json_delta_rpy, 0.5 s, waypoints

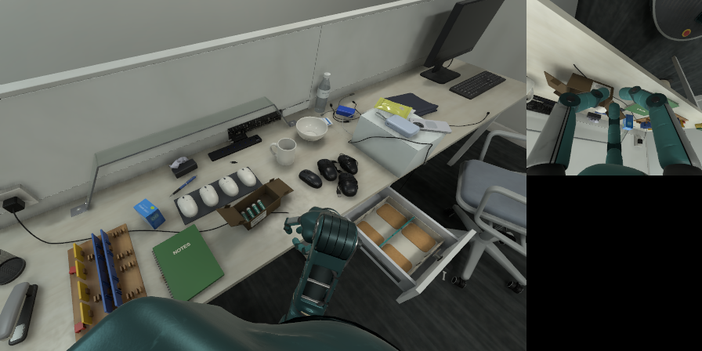R 366 172 887, -4 47 -88, -98 15 13, 19, tips 0 -18 153, 15 9 153, -15 9 153. Base. Head 41 49. Camera 88 51 1471, 49 43 -76, 66 -75 0

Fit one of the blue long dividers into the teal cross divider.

{"arm": {"position": {"x": -108.2, "y": 177.8, "z": 16.3}, "rotation": {"roll": 3.0, "pitch": 4.0, "yaw": 33.3}, "grip": 0.12, "thumb": {"thumb_x": 0.0, "thumb_y": 0.6, "thumb_z": -0.7}, "index": {"index_x": 0.2, "index_y": 0.4, "index_z": -0.8}, "middle": {"middle_x": -0.1, "middle_y": -0.3, "middle_z": 0.0}}}
